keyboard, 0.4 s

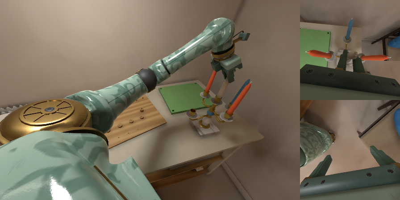R 440 618 -236, 0 100 0, 97 0 -25, 110. L 341 239 417, 57 82 5, 9 0 -100, 16. Base. Head 50 41. Camera 1389, 0 66 75, 100 0 0

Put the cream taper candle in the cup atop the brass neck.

L> f17 x5
